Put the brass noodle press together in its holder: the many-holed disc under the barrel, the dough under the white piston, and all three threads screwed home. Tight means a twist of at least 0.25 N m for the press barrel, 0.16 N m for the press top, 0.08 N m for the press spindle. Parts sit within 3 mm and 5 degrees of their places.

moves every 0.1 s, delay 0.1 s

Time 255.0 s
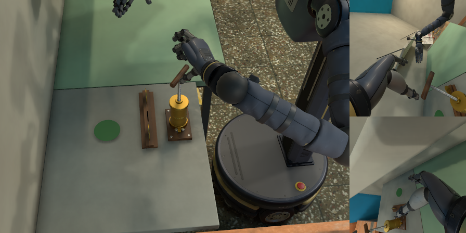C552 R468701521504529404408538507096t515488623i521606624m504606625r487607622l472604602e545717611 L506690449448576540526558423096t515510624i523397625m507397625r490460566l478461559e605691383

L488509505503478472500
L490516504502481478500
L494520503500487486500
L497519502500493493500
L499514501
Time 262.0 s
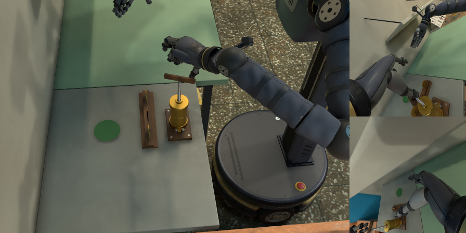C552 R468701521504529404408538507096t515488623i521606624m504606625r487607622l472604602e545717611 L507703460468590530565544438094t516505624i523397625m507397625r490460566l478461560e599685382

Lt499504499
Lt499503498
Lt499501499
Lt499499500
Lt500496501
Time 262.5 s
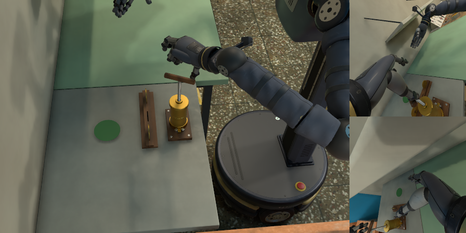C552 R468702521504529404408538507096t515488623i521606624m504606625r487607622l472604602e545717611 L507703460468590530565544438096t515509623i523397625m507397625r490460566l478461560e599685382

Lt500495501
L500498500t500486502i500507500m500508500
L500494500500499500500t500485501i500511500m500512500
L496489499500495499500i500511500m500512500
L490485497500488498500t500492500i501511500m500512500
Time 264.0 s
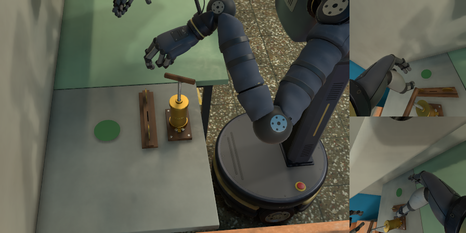C552 R468702521504529404408538507096t515488623i521606624m504606625r487607622l472604602e545717611 L493696452470595502584525548028t515475624i524431625m506432625r490460565l479461559e563698401

L506503500503483493500t500502501i500499501m500499501r500500501l500500501e484466496
L507503500502483493500e487436484
L510504498502482492500e490429487
L512504497503481492500m500499500e493437494
Re500500499 L512504498504481492500e494447501
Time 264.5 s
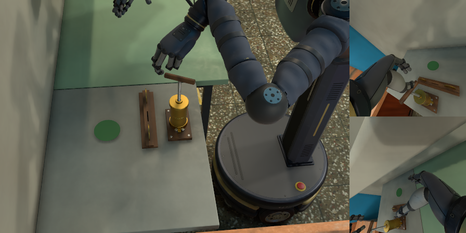C552 R468701521504529404408538507096t515488623i521606624m504606625r487607622l472604602e545717611 L498699451483599499562511577030t515476625i524431626m507431626r490460566l479461560e555670399

L514507498503479491500e493455506
L517511499502476489500e491460511
L515515499502479490500e492472512
L509517500501487494500e495487507
L505516500500494497500e496492506
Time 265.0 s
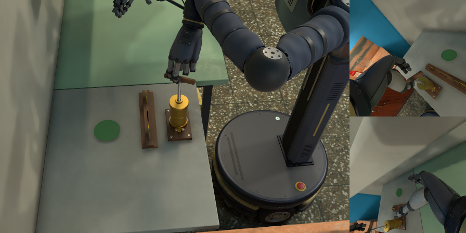C552 R468702521504529404408538507096t515488623i521606624m504606625r487607622l472604602e545717611 L506705450498600500532501595031t515476625i524431626m507431625r490460566l479461560e551653403

L502512500e498495503
L500507500e499497502
hold
hold
hold
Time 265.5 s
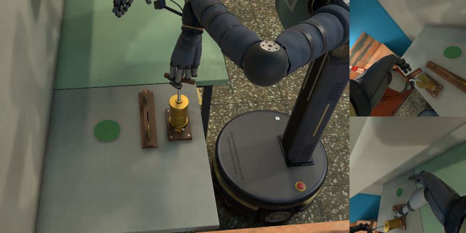C552 R468702521504529404408538507096t515488623i521606624m504606625r487607622l472604602e545717611 L507709450500600499529500596031t515476625i524431626m507431625r490460566l479461560e550651405

hold
Lt500494500i500507500m500505500
L500500500500501500500e501495500
Lt500494500i500507500m500505500e502490500
L501499500500501500500t500495500i500507500m500505500
L501499500500502500500t500495500i500507500m500505500e502491501
Lt500495500i500507500m500506500e502491501
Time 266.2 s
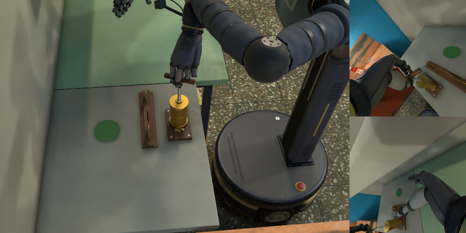C552 R468702521504529404408538507096t515488623i521606624m504606625r487607622l472604602e545717611 L507709450500600500531500595015t515469625i524440626m507438626r490460566l479461560e551647405

L500500500500501500500t500499499i500502499m500506500
L500500500500505500500m500503500
L500501500500521500500t501485495i498510496m499505497r500500499l500500499
L500500501501538500500t502473491i497516495m499509495r500500497l501500497e524500479
L501499500501545500500t503466486i496520493m499513493
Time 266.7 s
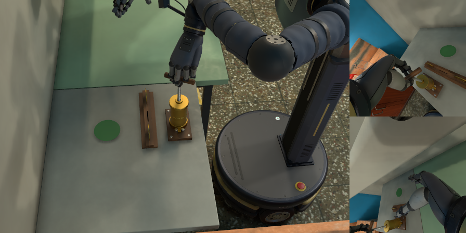C552 R468702521504529404408538507096t515488623i521606624m504606625r487607622l472604602e545717611 L506710450500600499545500589012t516468624i524441626m506442626r490460566l479461559e554646403

L501499500500546500500m499514493r500500497l501499497
L500500500500547500500r500500497l501500497e540509473
L500500500500547500500m499514492r500500497l500500498
L501500500501547500500t505468486r500500497l500500498
L501500500501546500500
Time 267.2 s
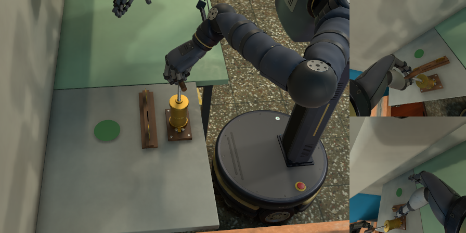C552 R468702521504529404408538507096t515488623i521606624m504606625r487607622l472604602e545717611 L506710450501600499598500522009t515467625i525443627m506442625r490460561l479461555e574650388

L500499500501543501500i495519492m499512494r500499497l500499498e525506490
L500500500501539500500
L500499501501529500500t498468485i495522490m499509495l500499498
L500499501501514501500t496468486m499507496r500499499
L500499500
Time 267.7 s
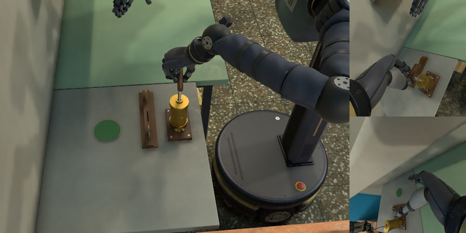C552 R468702521504529404408538507096t515488623i521606624m504606625r487607622l472604602e545717611 L507710451500600500587500450008t522466624i520440627m506446624r490459558l478460552e585654383

Lt494470486i503524490r500499499l500499499
hold
Lt492470486r499499499
Lt489470486i497522491m500505497r499499499
Lt487469486i496521492m500503499
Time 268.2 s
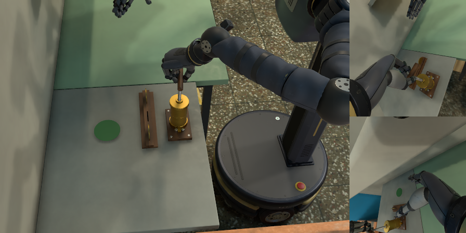C552 R468702521504529404408538507096t515488623i521606624m504606625r487607622l472604602e545717611 L506710450499600500585501448007t524466624i524440627m505448622r490458556l478458551e585654383

hold
L501499501500502500500t495485495i500512496m500502499
Lt501500500i501501500m500501499
L500499501500502499500t500502500i500499500m500499500
L500499501500503499500t499503500i500498500m500497500
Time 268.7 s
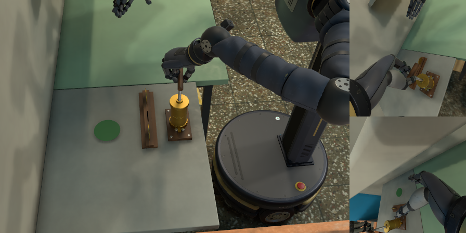C552 R468702521504529404408538507096t515488623i521606624m504606625r487607622l472604602e545717611 L506710450499600500585500447008t525466624i524439627m505447623r490458556l478458551e585654383

Lt498503500i500497500m500496500
L501500501500502500500t497506500i500489500m500491501r500501502l500501501
Lt494514500i500485498m500482502r500502506l501503503
L501500500501501500500t493515500i500481496m501480502r500500505l501502505
L500497500t494511500i500491498m501485501r500501503
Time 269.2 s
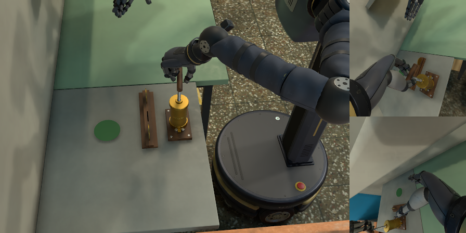C552 R468702521504529404408538507096t515488623i521606624m504606625r487607622l472604602e545717611 L507710451500600500583500444035t521478625i523425627m505432625r490459560l478460553e585654383

L500493500500501500500i500498499r500500502l500500502
L501488497499501501500t498502500i500503501m500497500r500500502l500499503
L503482492498500503500r500500502
L506481481497500506500r500500502l500500502
L510484468496500510500r500500502l500500501
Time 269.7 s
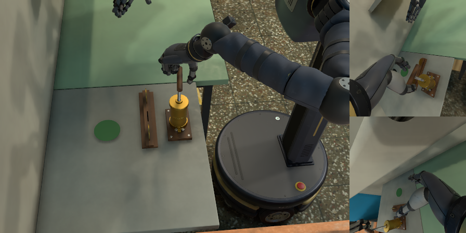C552 R468702521504529404408538507096t515488623i521606624m504606625r487607622l472604602e545717611 L507704449498600499582501443051t516486625i523420626m506421625r490459563l478460558e587654382

L513489457494500513500r500500502
L516493451493500514500l501500501
L516494447493500514500
L515495446493500512500
L515496447494501510500l500501501
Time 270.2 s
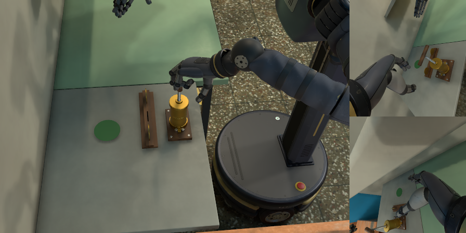C552 R468701521505529404408538507096t515488623i521606624m504606625r487607622l472604602e545717611 L514698422472595487580516442051t516486625i523421626m506421625r490459566l479460559e619666379

L515496446495501508500e538524509
L513495448495500507500e529522509
L512496453496500506500e522514508
L510497462497500504500e517509506
L507497475498500502500
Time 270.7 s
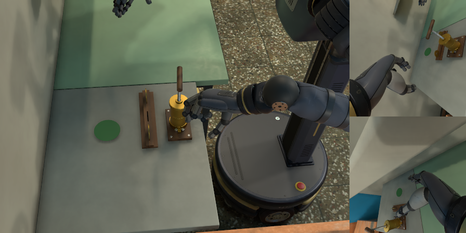C552 R468702521504529404408538507096t515488623i521606624m504606625r487607622l472604602e545717611 L521695394458589479577522440051t516486625i523421626m506421625r490459566l478461560e635676384

L503498486498500501500
hold
hold
hold
hold
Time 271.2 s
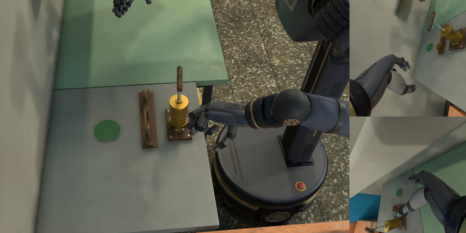C552 R468702521504529404408538507096t515488623i521606624m504606625r487607622l472604602e545717611 L522695388457587478577522440051t516486625i523421626m506421625r490459566l478461560e636676384

hold
hold
hold
hold
hold
